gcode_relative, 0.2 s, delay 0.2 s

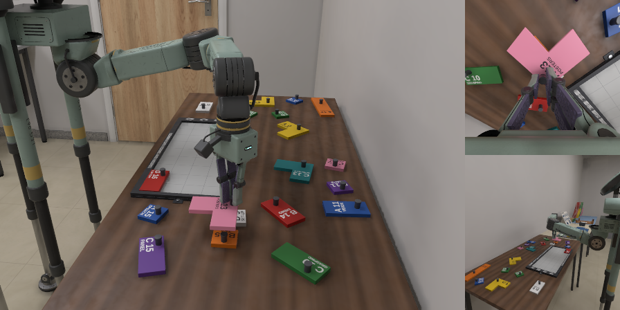R 693 -363 85, 1 -1 -100, -73 68 -1, 12. Base. Camera 764 -1048 517, -9 89 -44, 99 11 1

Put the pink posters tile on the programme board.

G91 G1 X-9.2 Y54.0 Z0.0 A0.1 B-0.1 C-0.5 S0.0
